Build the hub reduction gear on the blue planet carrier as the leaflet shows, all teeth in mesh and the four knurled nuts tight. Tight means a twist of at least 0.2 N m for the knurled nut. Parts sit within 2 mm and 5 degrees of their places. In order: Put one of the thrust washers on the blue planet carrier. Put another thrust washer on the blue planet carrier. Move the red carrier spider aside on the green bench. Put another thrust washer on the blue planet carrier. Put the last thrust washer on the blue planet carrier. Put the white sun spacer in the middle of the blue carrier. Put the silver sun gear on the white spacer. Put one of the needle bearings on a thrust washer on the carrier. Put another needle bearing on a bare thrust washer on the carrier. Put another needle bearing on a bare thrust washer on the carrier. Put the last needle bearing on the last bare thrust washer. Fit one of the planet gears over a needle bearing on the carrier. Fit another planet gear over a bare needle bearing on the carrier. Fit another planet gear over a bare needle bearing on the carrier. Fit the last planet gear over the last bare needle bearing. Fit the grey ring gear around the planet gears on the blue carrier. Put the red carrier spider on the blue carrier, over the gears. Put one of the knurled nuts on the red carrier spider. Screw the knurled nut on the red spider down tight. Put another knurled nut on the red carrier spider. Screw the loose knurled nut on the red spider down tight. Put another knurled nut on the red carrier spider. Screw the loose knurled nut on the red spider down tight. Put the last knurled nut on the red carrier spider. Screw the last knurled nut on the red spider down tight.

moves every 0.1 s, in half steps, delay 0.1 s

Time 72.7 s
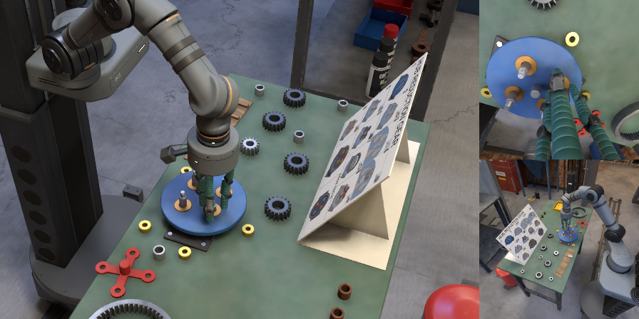C544 R498771490500600500578500438036e460667523

hold
hold
hold
R500500502500500500514
R500500502500500500506
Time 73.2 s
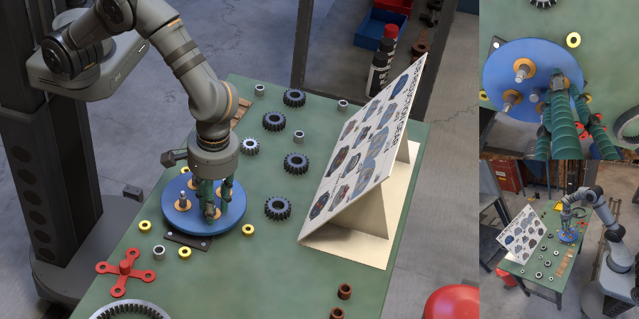C544 R498772490500600500578500438036e460667522

hold
hold
R500488498
R500468498
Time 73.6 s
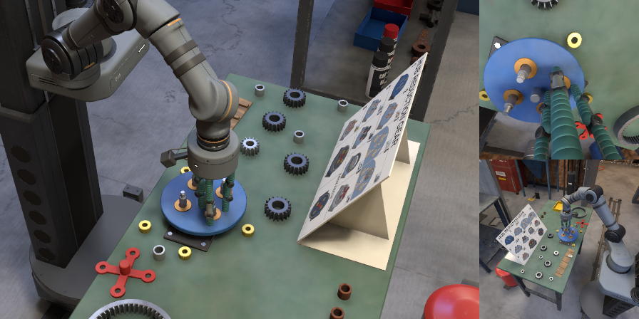C544 R498772491500600500578500438042e460667522

R500444502502502498500
R500424510504506498500
R495426532506516498509
R491448564510526496500
